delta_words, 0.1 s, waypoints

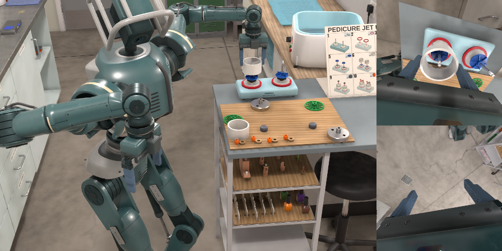R -137 749 979, 0 100 0, 46 0 89, 110. L 234 889 1904, -1 100 0, 100 1 6, 79. Base. Camera 1040, -2 53 85, 100 4 0

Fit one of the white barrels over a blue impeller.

R left 1 L down 6 near 1 tipaway 0 close 4 B500500500
